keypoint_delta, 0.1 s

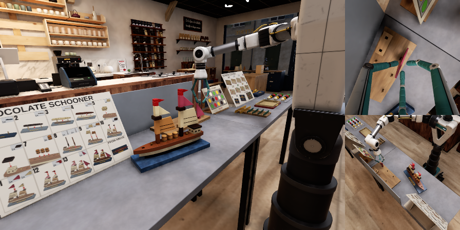R 168 257 1085, 0 100 0, 72 0 -69, 28, tips 0 -20 199, 17 10 199, -18 10 199. Base. Camera 386, -1 30 95, 100 3 0

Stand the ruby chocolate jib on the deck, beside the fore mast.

R500504500503499496497499502t500501499i500500500m501499500 B500500500
